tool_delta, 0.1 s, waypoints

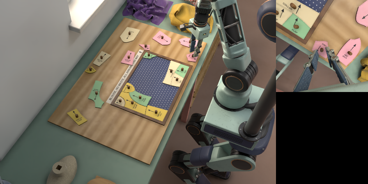R 291 1165 1144, 0 100 0, -43 0 91, 28. Base. Camera 1220, 0 80 60, 100 0 0

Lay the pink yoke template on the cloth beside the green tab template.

R500500516500500500500 B500500500
